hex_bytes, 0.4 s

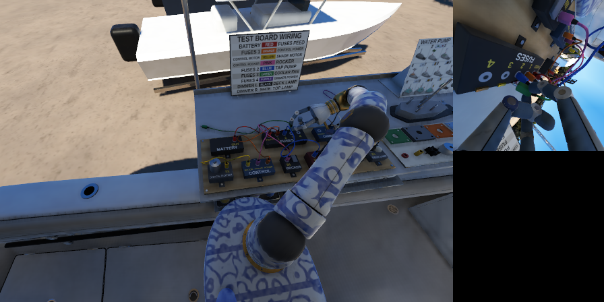R 301 552 525, -81 58 -11, -57 -82 -8, 19, tips 0 28 101, 11 2 144, -13 3 145. Base. Head -8 55. Camera 650, 0 82 57, 100 0 0

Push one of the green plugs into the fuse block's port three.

7FC7DC8097D08027F6E4E800800800800800800800800800800800800800800
